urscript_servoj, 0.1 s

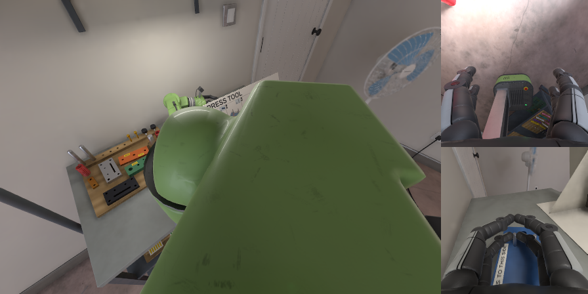R joints 63 46 18 26 73 104 -34, 144 -853 898, -82 -50 -27, -52 85 0, 0, tips 18 -6 146, 18 7 146, -18 10 147, -18 -10 147. L joints 95 -29 92 52 65 -154 145, 47 570 811, 0 0 -100, 100 -9 0, 126, tips 18 74 147, 18 -74 147, -18 -74 147, -18 74 147. Torso joints 573. Base. Head -83 49. Camera 41 -79 1417, 8 -65 -75, -99 -12 0
servoj([1.1000, 0.8029, 0.3169, 0.4579, 1.2796, 1.8094, -0.5917]) # right
rq_move(255) # right
set_thumb([0.018, -0.006, 0.146]) # right
set_index([0.018, 0.007, 0.146]) # right
set_middle([-0.018, 0.010, 0.147]) # right
set_ring([-0.018, -0.010, 0.147]) # right
servoj([1.6578, -0.5077, 1.5996, 0.9120, 1.1353, -2.6885, 2.5302]) # left
rq_move(0) # left
set_thumb([0.018, 0.074, 0.147]) # left
set_index([0.018, -0.074, 0.147]) # left
set_middle([-0.018, -0.074, 0.147]) # left
set_ring([-0.018, 0.074, 0.147]) # left
set_torso([0.573])
set_base([0.000, 0.000, 0.0000])
set_head([-1.4511, 0.8505])

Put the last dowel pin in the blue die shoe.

servoj([1.1008, 0.8020, 0.3148, 0.4577, 1.2815, 1.8065, -0.5883]) # right
set_thumb([0.018, -0.009, 0.146]) # right
set_index([0.018, 0.008, 0.145]) # right
set_middle([-0.018, 0.009, 0.145]) # right
set_ring([-0.018, -0.009, 0.145]) # right
set_base([0.000, 0.000, 0.0001])
set_head([-1.4488, 0.8498])
